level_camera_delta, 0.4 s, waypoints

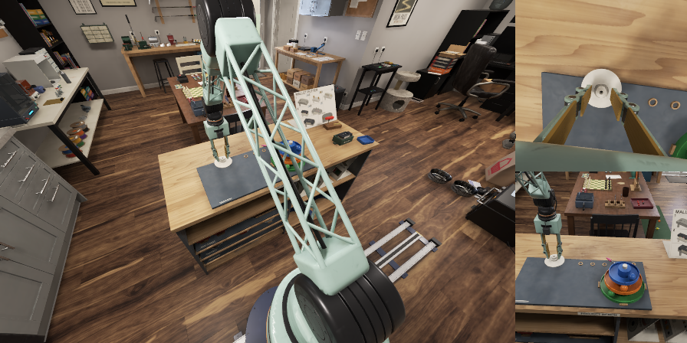R -228 704 852, 0 100 0, 89 0 46, 50. Camera 773, 0 70 71, 100 0 0

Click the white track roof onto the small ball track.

R500505500501500500464
